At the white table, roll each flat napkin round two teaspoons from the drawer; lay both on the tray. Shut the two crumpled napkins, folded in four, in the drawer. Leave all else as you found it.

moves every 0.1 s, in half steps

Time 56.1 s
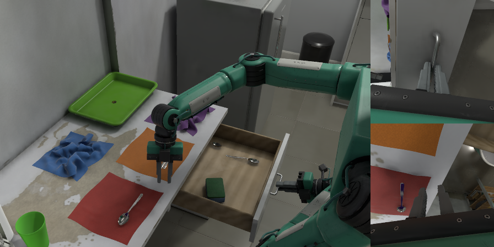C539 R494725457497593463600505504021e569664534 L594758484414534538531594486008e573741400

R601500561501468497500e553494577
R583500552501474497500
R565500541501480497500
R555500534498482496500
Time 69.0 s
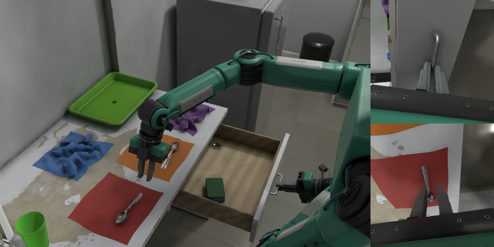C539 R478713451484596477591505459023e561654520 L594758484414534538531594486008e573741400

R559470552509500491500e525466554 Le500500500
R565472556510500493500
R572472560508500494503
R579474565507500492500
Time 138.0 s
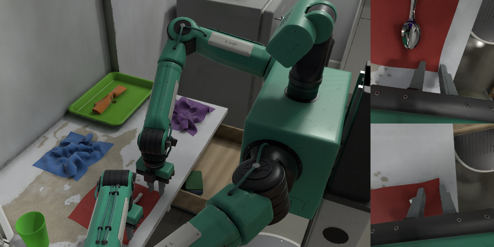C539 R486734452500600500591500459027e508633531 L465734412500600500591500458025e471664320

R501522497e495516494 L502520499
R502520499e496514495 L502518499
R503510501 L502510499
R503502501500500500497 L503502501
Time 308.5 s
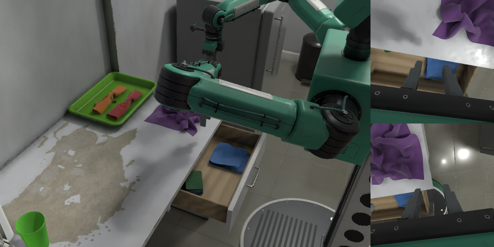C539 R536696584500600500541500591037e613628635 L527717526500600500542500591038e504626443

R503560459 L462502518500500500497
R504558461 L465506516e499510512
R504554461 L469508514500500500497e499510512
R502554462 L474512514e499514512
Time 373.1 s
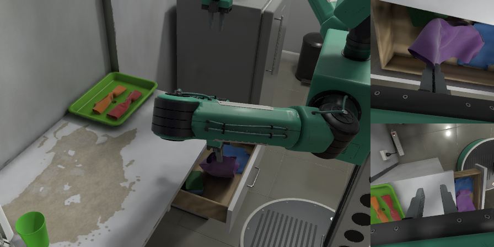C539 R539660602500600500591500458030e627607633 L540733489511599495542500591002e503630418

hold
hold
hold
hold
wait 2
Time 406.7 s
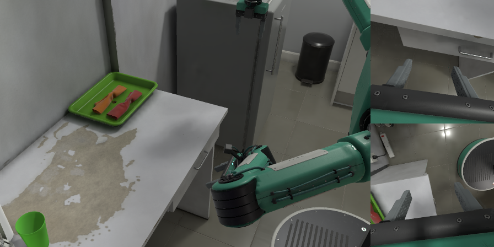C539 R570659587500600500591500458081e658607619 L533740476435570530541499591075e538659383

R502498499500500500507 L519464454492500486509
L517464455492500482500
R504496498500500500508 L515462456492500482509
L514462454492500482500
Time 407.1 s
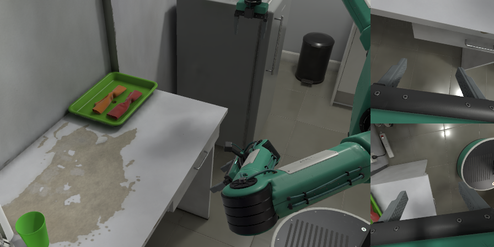C539 R570659587500600500591500458096e658607619 L537733467444579526541500591093e542651371

R504498498500500500507 L511462453492500482509e535478438
L509460452492500484500e540484438
R503498497501500502507 L509460452492500484508
L505458454492500482500
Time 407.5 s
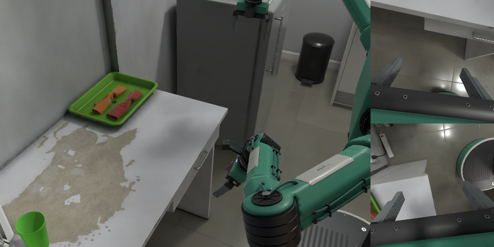C539 R570659587500600500591500458110e659607619 L539725457454586522542499591110e550646358

L504462456492500484500
L503474472495500489500
L501490488
hold
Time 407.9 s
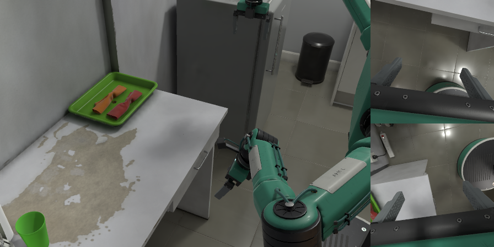C539 R571659587500600500591500458110e659607619 L539719451462591519542499591110e556643351

hold
hold
hold
hold
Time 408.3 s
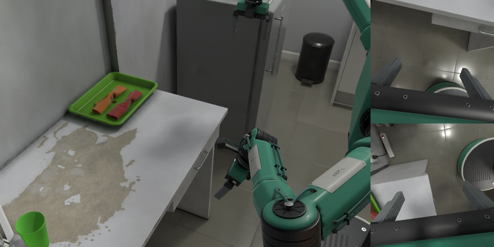C539 R571659587500600500591500458110e659607619 L539720451462591518542499591110e556643351

hold
R503498501
hold
hold
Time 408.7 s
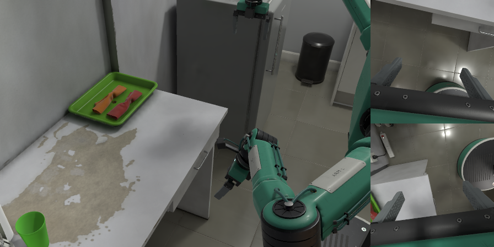C539 R571659587500600500591500458110e659607619 L539720451462591518542499591110e556643351

hold
hold
hold
hold
hold
hold
hold
hold
hold
hold
hold
hold
hold
hold
hold
hold
hold
hold
hold
hold
hold
hold
hold
hold
hold
hold
hold
hold
hold
hold
hold
hold
hold
hold
hold
hold
hold
hold
hold
hold
hold
hold
hold
hold
hold
hold
hold
hold
hold
hold
hold
hold
hold
hold
hold
hold
hold
hold
hold
hold
hold
R502498499
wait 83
done
